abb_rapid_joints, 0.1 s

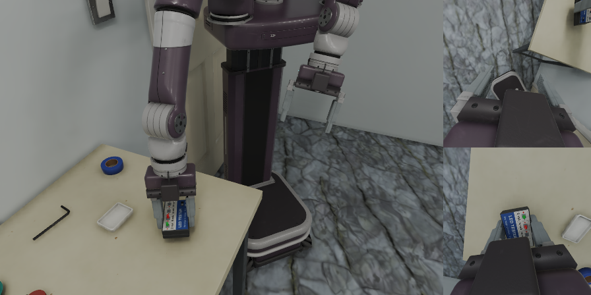R joints 37 58 33 58 12 20 -31, 475 -484 47, 20 -6 -98, -29 -96 0, 54. L joints -40 30 37 84 39 11 -33, 408 -142 170, 19 -31 -93, -60 -79 14, 94. Torso joints 831. Camera 902 -538 559, -74 28 -61, 36 93 -1
T_ROB_R: MoveAbsJ [37.1,58.1,32.6,58.2,11.5,20.1,-30.7], vmax, fine, tool0;
T_ROB_R: g_MoveTo 54.5;
T_ROB_L: MoveAbsJ [-40.4,30.1,37.3,84.0,38.8,10.7,-32.6], vmax, fine, tool0;
T_ROB_L: g_MoveTo 94.0;
Set_torso [830.6];

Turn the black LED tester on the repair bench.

T_ROB_R: MoveAbsJ [35.5,49.9,41.3,63.8,20.8,16.1,-49.1], vmax, fine, tool0;
T_ROB_R: g_MoveTo 44.6;
T_ROB_L: MoveAbsJ [-42.0,23.0,62.4,60.5,57.0,13.1,-60.1], vmax, fine, tool0;
